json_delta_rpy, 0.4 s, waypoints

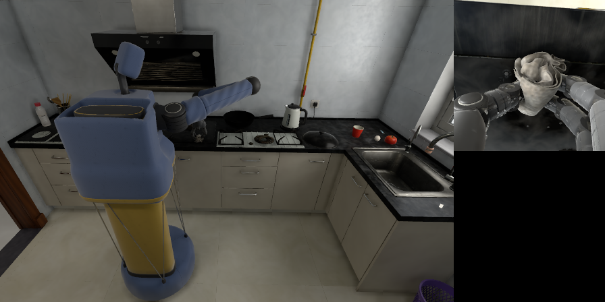R 607 -292 860, 16 1 -99, 0 100 1, 17, tips 0 -10 176, 15 32 177, -15 26 178. Base. Camera -1049 -523 1754, 85 0 -53, 1 -100 1

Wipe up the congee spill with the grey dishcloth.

{"arm": {"position": {"x": 25.1, "y": -45.6, "z": -1.5}, "rotation": {"roll": -0.6, "pitch": 0.1, "yaw": 0.0}, "grip": 0.01, "thumb": {"thumb_x": 0.0, "thumb_y": 6.0, "thumb_z": -2.5}, "index": {"index_x": 0.0, "index_y": -3.9, "index_z": -0.4}, "middle": {"middle_x": 0.0, "middle_y": -8.5, "middle_z": -2.7}}}
